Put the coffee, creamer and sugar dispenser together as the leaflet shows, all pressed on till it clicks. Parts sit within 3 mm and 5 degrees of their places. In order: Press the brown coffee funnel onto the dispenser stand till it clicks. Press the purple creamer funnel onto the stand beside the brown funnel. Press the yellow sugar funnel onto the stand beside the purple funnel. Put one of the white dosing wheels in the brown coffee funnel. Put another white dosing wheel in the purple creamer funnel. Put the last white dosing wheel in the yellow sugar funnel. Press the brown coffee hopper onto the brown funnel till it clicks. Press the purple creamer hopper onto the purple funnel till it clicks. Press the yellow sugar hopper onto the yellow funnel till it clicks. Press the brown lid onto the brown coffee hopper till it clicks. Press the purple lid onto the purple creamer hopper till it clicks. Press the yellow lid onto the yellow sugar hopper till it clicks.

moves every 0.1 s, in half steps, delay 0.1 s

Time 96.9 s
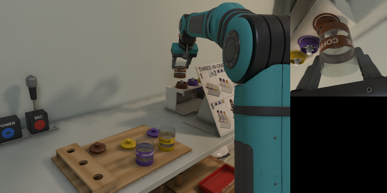C518 R539549522494584554400500490057

R508496506
R512498516
R522506532
R526514541
R523528536
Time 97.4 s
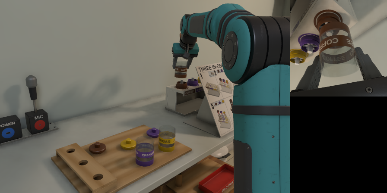C518 R541549524494584554400500490057

R516536523
R508538508
R504538501
R502534500
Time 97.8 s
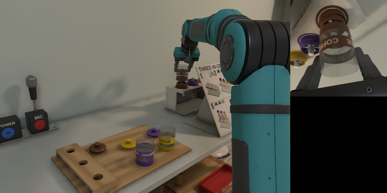C518 R543555528494584554400500490057

R501534498
R500532500
R500528500
R501524504
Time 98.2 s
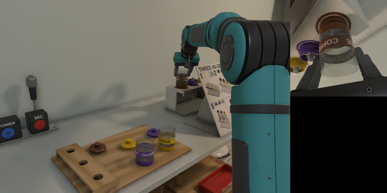C518 R544560529494584554400500490057

R499528504
R499532506
R499534506
hold
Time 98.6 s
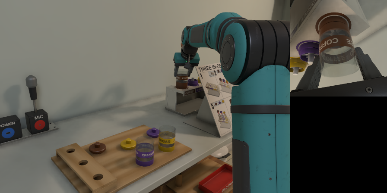C518 R544560529494583555400500490057

hold
R499522504
R500514502
R500508500
R500502498500500500500
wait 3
R500498498
R501494496500500500512
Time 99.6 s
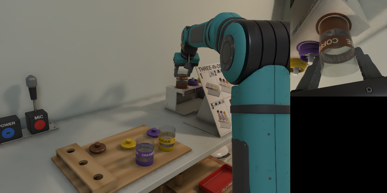C518 R544560529495584555400500490057

hold
hold
hold
R501494496
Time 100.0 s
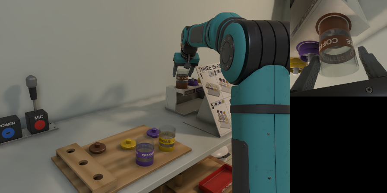C518 R544560529495584554400500490069

R501488494
R500480492
R502460483
R502444475
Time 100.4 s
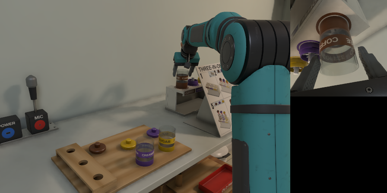C518 R544559528495584554400500490069

R498434466
R493432454
R478436435500496500500
R467444413500494500505
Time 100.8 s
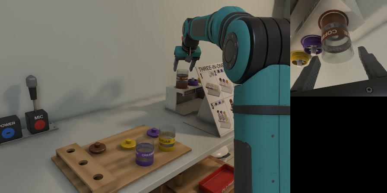C518 R543551524495584555400500490069

R453448390500492500500
R445450373500492500500
R440458364500490500500
R438468358500488500500
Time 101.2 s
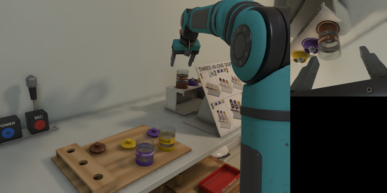C518 R538543510493584554401500487074

R439478353500488500500
R443490350500486500500
R447502349498486502500
R452516349498486502500
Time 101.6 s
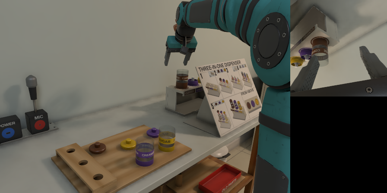C518 R528539489490583554402501481074

R455528351498486502500
R460538351500484500500
R464548351500484500500
R467554352500484500500
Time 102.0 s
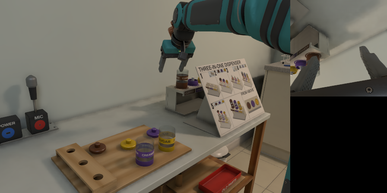C518 R521543467486583553403500474074

R469558353498484500500
R469560355498484500500
R472560354498484500500
R472560354500486500500
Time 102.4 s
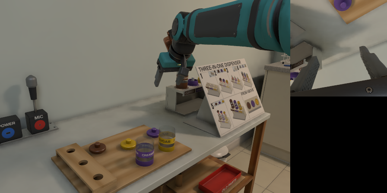C518 R516552446482583552406500466074

R473560355500486500500
R471560354500488500500
R471560358498488502500
R471558363498488502500
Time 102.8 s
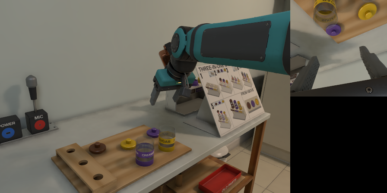C518 R512561424478583551409501459074

R474554375
R474550390498492500500
R477544410500494500500
R479536431
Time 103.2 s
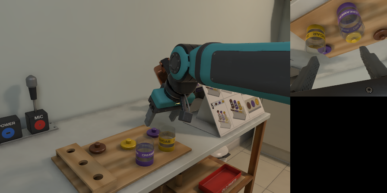C518 R507569405475583549411500455074

R483528451
R487520468
R490512482498498502500
R495506491
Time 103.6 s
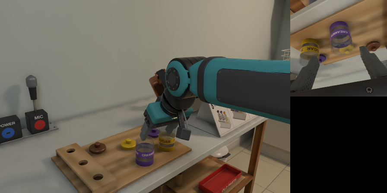C518 R504574395475583549412501453074

hold
hold
hold
hold
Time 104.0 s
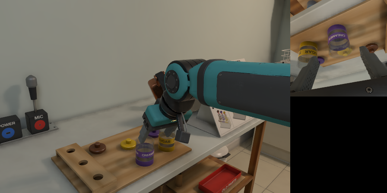C518 R504575394474584548412500453074

hold
R502498502
R501500504
hold
R502500502
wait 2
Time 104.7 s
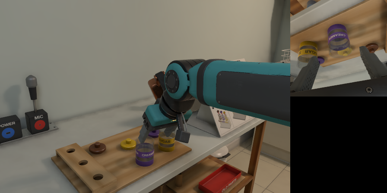C518 R504576395474584548412500453074

R499506506
R494516513
R485534530
R477550543
R471562554
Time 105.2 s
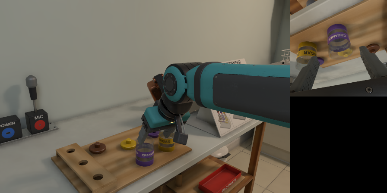C518 R503578397474584548412500453074

R470568558
R473562552
R479552543
R485538532
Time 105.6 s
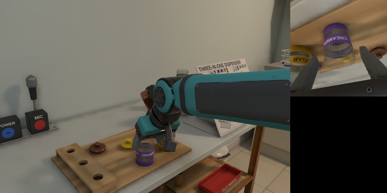C518 R498588405474584548412500453074

R489524520
R494514511
hold
hold
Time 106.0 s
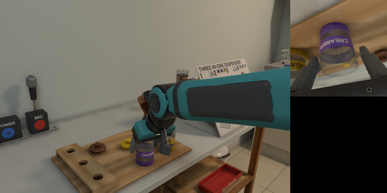C518 R496592409474584548412500453074

hold
R502498500500500500460
R502498500500500500460
R500498500500500500460
R500498500500500500490
